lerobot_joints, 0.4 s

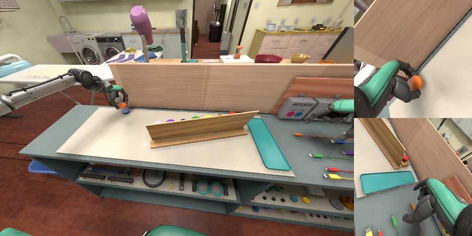R joints 89 80 -76 85 113 -65 -45, 531 -423 139, 0 0 -100, 72 70 1, 52, tips 15 1 124, 15 93 126, 6 44 74, -10 40 66, -22 40 59. L joints 92 72 -86 82 87 -50 0, 605 427 95, 0 2 -100, -98 19 0, 39, tips 15 -19 124, 24 -73 125, 7 -73 125, -10 -41 57, -22 -41 52. Torso joints 209. Base. Head 12 34. Camera 160 18 463, 71 17 -68, 20 -98 -3
{"right_j1.pos": 88.8, "right_j2.pos": 80.0, "right_j3.pos": -76.1, "right_j4.pos": 84.7, "right_j5.pos": 113.2, "right_j6.pos": -65.1, "right_j7.pos": -44.8, "right_grip.pos": 54, "right_thumb_x.pos": 14.8, "right_thumb_y.pos": 1.1, "right_thumb_z.pos": 124.4, "right_index_x.pos": 15.1, "right_index_y.pos": 92.6, "right_index_z.pos": 125.6, "right_middle_x.pos": 6.5, "right_middle_y.pos": 43.5, "right_middle_z.pos": 73.9, "right_ring_x.pos": -9.6, "right_ring_y.pos": 40.4, "right_ring_z.pos": 65.7, "right_little_x.pos": -21.5, "right_little_y.pos": 39.5, "right_little_z.pos": 59.3, "left_j1.pos": 92.1, "left_j2.pos": 71.7, "left_j3.pos": -86.0, "left_j4.pos": 82.3, "left_j5.pos": 87.1, "left_j6.pos": -49.6, "left_j7.pos": -0.3, "left_grip.pos": 41, "left_thumb_x.pos": 14.7, "left_thumb_y.pos": -18.8, "left_thumb_z.pos": 124.3, "left_index_x.pos": 24.4, "left_index_y.pos": -72.8, "left_index_z.pos": 125.3, "left_middle_x.pos": 6.6, "left_middle_y.pos": -73.4, "left_middle_z.pos": 125.2, "left_ring_x.pos": -9.6, "left_ring_y.pos": -41.3, "left_ring_z.pos": 57.2, "left_little_x.pos": -21.7, "left_little_y.pos": -41.4, "left_little_z.pos": 51.6, "t1.pos": 209.2, "forward.pos": 0.0, "left.pos": 0.0, "turn_left.pos": 0.0, "pan.pos": 11.6, "tilt.pos": 33.6}

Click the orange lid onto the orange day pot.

{"right_j1.pos": 88.7, "right_j2.pos": 79.9, "right_j3.pos": -76.2, "right_j4.pos": 84.6, "right_j5.pos": 113.3, "right_j6.pos": -65.0, "right_j7.pos": -44.9, "right_grip.pos": 54, "right_thumb_x.pos": 14.8, "right_thumb_y.pos": 1.4, "right_thumb_z.pos": 124.4, "right_index_x.pos": 15.1, "right_index_y.pos": 92.6, "right_index_z.pos": 125.7, "right_middle_x.pos": 6.5, "right_middle_y.pos": 43.5, "right_middle_z.pos": 74.0, "right_ring_x.pos": -9.6, "right_ring_y.pos": 40.5, "right_ring_z.pos": 65.6, "right_little_x.pos": -21.4, "right_little_y.pos": 39.6, "right_little_z.pos": 59.2, "left_j1.pos": 93.6, "left_j2.pos": 65.2, "left_j3.pos": -88.2, "left_j4.pos": 90.5, "left_j5.pos": 79.0, "left_j6.pos": -50.1, "left_j7.pos": 12.5, "left_grip.pos": 25, "left_thumb_x.pos": 15.6, "left_thumb_y.pos": -30.1, "left_thumb_z.pos": 122.5, "left_index_x.pos": 22.7, "left_index_y.pos": -66.4, "left_index_z.pos": 124.2, "left_middle_x.pos": 6.5, "left_middle_y.pos": -66.8, "left_middle_z.pos": 123.4, "left_ring_x.pos": -10.6, "left_ring_y.pos": -42.3, "left_ring_z.pos": 56.2, "left_little_x.pos": -21.4, "left_little_y.pos": -41.5, "left_little_z.pos": 51.2, "t1.pos": 209.8, "forward.pos": 0.0, "left.pos": -0.1, "turn_left.pos": 0.0, "pan.pos": 11.5, "tilt.pos": 33.5}
